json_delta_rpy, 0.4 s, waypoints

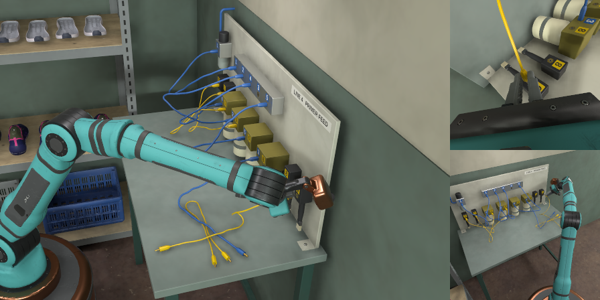R 822 -480 159, 53 52 -67, 6 77 64, 11. Camera 278 -1407 983, 31 79 -53, 93 -35 2

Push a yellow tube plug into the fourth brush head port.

{"arm": {"position": {"x": 11.8, "y": 8.6, "z": -2.0}, "rotation": {"roll": 0.2, "pitch": -0.1, "yaw": 0.9}, "grip": 0.00}}
